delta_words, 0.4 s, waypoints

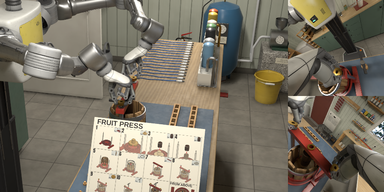R -72 815 1577, 0 100 1, 100 0 7, 21, tips 16 32 134, 26 70 135, 7 69 135, -11 45 61. L -26 815 1817, 13 99 -2, 96 -12 27, 21, tips 15 -32 134, 25 -70 136, 7 -68 135, -11 -46 60. Base. Camera 1110, 1 45 89, 100 -2 0

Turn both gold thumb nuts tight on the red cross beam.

R right 0 tipnear 1 cw 24 close 16t501521493i498488496m500490496r500502499 L tipaway 7 cw 45 tipright 1 close 16t498484496i499511496m500504499r500501501 B500500500
